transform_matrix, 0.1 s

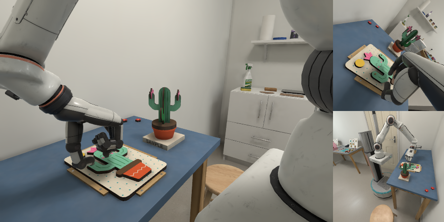R 504 173 47, -9 -5 -99, 19 -98 3, 13, tips 24 42 155, 25 91 156, 9 62 104, -14 58 89, -30 55 81. Base. Camera 72 340 319, 70 -66 -28, -68 -73 2
matrix: 0.976 0.194 -0.095 0.504 0.190 -0.981 -0.045 0.173 -0.102 0.026 -0.994 0.047; gripper: 0.013; thumb: 0.024 0.042 0.155; index: 0.025 0.091 0.156; middle: 0.009 0.062 0.104; ring: -0.014 0.058 0.089; little: -0.030 0.055 0.081
base: 0.000 0.000 0.000

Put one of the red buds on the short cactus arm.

matrix: 0.976 0.193 -0.096 0.495 0.190 -0.981 -0.045 0.170 -0.103 0.026 -0.994 0.047; middle: 0.008 0.062 0.105; ring: -0.014 0.058 0.091; little: -0.030 0.056 0.085
